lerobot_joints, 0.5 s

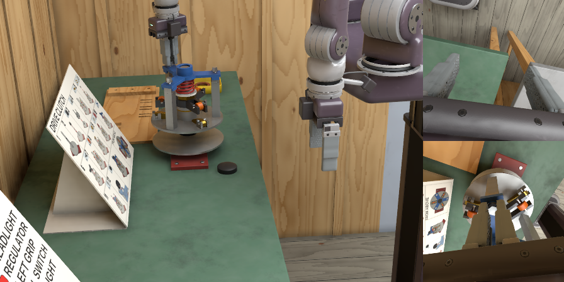R joints 17 38 26 73 0 43 -135, 505 -324 243, -1 0 -100, -89 -46 1, 12. L joints 40 11 27 136 -1 6 -39, 230 329 250, 0 0 -100, 0 100 0, 94. Torso joints 837. Base. Camera 539 1545 856, -7 -90 -42, -100 9 -3
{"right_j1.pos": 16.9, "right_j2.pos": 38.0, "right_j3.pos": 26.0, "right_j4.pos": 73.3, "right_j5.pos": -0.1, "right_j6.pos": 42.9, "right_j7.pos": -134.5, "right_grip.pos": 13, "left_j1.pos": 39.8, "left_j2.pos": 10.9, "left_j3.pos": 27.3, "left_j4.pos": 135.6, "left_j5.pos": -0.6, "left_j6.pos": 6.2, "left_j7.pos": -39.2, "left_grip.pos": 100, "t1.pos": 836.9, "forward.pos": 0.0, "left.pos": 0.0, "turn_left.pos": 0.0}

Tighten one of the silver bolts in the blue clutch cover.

{"right_j1.pos": 17.0, "right_j2.pos": 38.0, "right_j3.pos": 26.0, "right_j4.pos": 73.4, "right_j5.pos": 0.1, "right_j6.pos": 43.1, "right_j7.pos": -74.2, "right_grip.pos": 0, "left_j1.pos": 39.8, "left_j2.pos": 10.9, "left_j3.pos": 27.3, "left_j4.pos": 135.6, "left_j5.pos": -0.5, "left_j6.pos": 6.2, "left_j7.pos": -39.4, "left_grip.pos": 100, "t1.pos": 836.8, "forward.pos": -0.1, "left.pos": 0.1, "turn_left.pos": 0.0}
